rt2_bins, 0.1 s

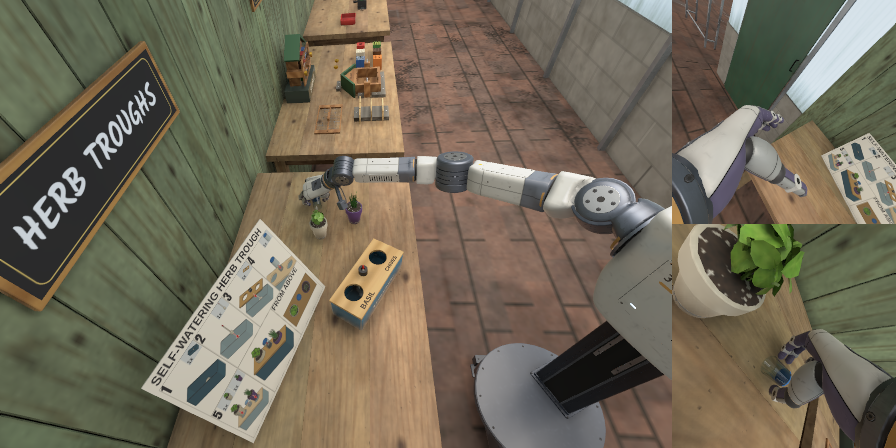R 519 -827 27, -13 -42 -90, 95 -30 0, 43, tips 15 18 124, 24 76 125, 6 76 125, -9 40 66, -22 39 59. L 559 158 314, 51 -77 -39, -80 -59 11, 96, tips 15 12 123, 21 -106 124, 4 -106 125, -13 -107 122, -28 -104 102. Camera 724 -16 859, -20 -62 -76, -91 40 -8

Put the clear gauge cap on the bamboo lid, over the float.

0 128 128 127 128 128 128 159 128 129 128 128 126 128 128 126 128 128 128 128 128 128 128 128 128 128 128 128 128 0 128 128 128 128 128 128 128 128 128 128 128 128 128 128 128
